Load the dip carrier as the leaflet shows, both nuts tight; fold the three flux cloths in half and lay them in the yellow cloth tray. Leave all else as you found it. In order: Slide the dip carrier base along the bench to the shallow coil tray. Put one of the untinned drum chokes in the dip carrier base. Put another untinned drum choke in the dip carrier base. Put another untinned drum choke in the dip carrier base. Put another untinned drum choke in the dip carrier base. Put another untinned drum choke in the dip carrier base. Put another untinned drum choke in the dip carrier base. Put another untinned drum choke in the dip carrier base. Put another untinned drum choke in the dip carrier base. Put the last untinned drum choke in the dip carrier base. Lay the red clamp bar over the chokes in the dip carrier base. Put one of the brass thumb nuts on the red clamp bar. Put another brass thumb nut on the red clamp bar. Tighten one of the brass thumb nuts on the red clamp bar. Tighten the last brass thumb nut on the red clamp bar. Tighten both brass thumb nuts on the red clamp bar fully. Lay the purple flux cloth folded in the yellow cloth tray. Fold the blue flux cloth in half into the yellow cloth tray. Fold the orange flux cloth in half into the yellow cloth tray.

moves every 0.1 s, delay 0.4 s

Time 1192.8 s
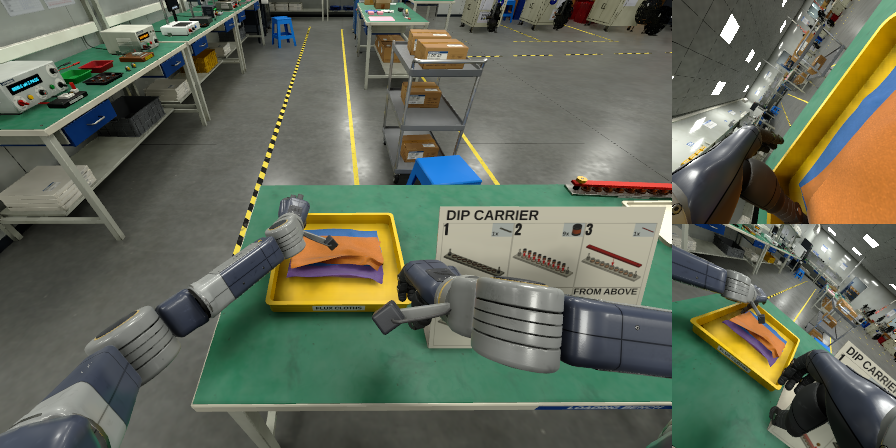C543 R529605315496600508491491599031t515524624i521570625m504570625r487570622l473573609e611570285 L470640405479586546480542412096t514512623i521395624m504394625r488393622l472397603e424604298 E500543

L499501504
L499502504t503498501
L499502504t503497501
Lt503496501
L499502501
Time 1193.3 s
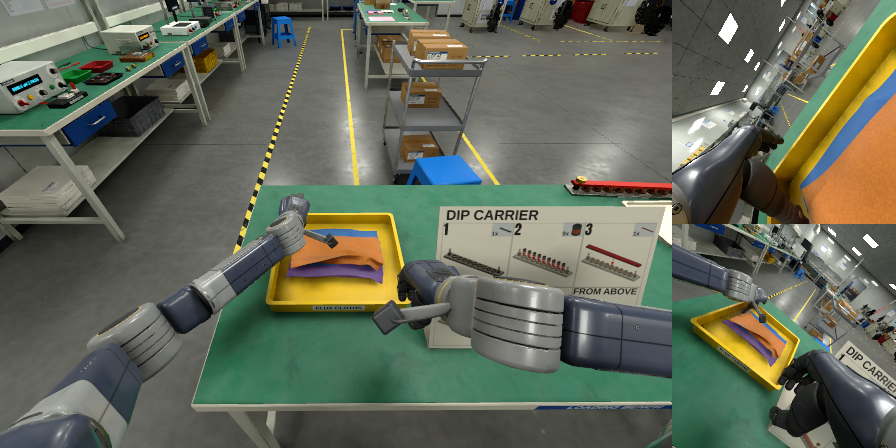C543 R529605315496600509491491599031t515524624i521570625m504570625r487570622l473573609e611570285 L470640407479587545480542411096t515515622i521395624m504394625r488393622l472397603e425603299 E500543

Lt503495502
L499502500t503495502
Lt503495502
Lt503495502
hold
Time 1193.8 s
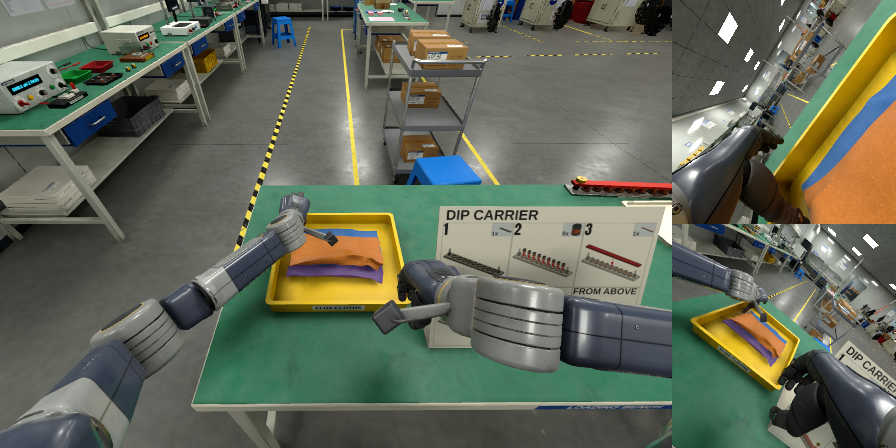C543 R529605316496600509491491599031t515524624i521570625m504570625r487570622l473573609e611570286 L470640408479587545480541411096t515515622i521395624m504394625r488393622l472397603e426602300 E500543

L498502501
L498502503
L497502504
L497502505
L496502505
